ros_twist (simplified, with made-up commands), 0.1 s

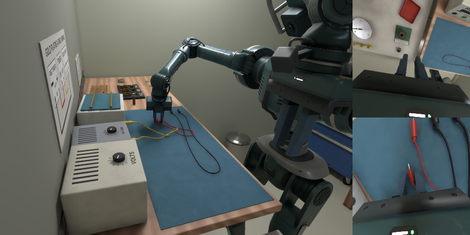R 444 -337 15, -6 -29 -96, -97 23 -1, 20. L 417 339 275, 9 0 -100, 0 -100 0, 20. Base. Camera 702 568 453, -33 -85 -41, -94 34 5

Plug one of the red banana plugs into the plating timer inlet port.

right_twist: {linear: {x: 0.000, y: 0.000, z: 0.000}, angular: {x: 0.03, y: -0.02, z: 0.00}}
right_gripper: {position: 0.000}
left_twist: {linear: {x: 0.000, y: 0.000, z: 0.000}, angular: {x: 0.00, y: 0.00, z: 0.00}}
left_gripper: {position: 0.020}
cmd_vel: {linear: {x: 0.000, y: 0.000}, angular: {z: 0.00}}
